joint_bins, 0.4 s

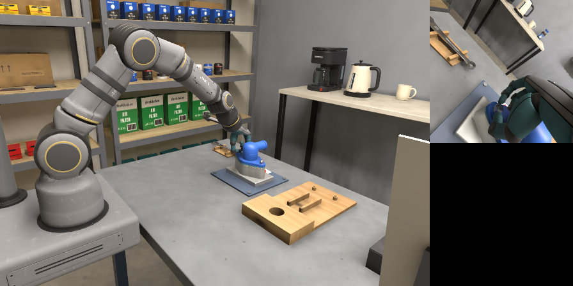R joints 12 32 18 97 -30 18 26, 595 31 893, -1 1 -100, 100 0 -1, 8, tips 13 24 90, 18 53 92, 6 36 60. Torso joints 513. Base. Camera -43 -661 1266, 57 75 -34, 80 -60 2

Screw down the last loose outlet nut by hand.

128 128 128 128 128 128 128 0 125 133 128 129 123 128 128 128 129 128 128 128 128
